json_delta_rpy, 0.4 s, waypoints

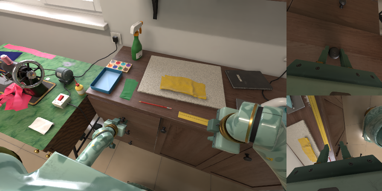R 387 -138 928, 33 1 -94, -94 -2 -33, 35. L 432 262 657, 77 0 -64, 0 100 0, 34. Base. Head 20 52. Camera 143 25 1352, 58 21 -79, 34 -94 0

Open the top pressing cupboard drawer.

{"right": {"position": {"x": -0.5, "y": 0.4, "z": 0.3}}, "left": {"position": {"x": -155.3, "y": 1.0, "z": 0.8}, "rotation": {"roll": 0.5, "pitch": 0.2, "yaw": -0.5}, "grip": 0.22}, "base": {"forward": 0.2, "left": 0.0, "turn_left": 0.0}, "head": {"pan": -0.1, "tilt": 0.0}}
